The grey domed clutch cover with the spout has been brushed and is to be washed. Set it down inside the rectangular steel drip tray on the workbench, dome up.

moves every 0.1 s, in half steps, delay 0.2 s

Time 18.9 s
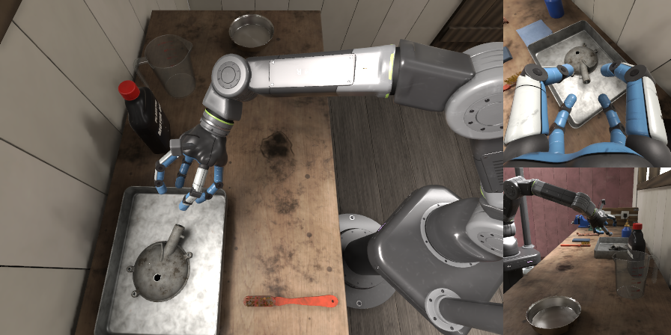C569 R462630293452558434466558574062t500461647i539500647m500539647r462500646e578575312

done
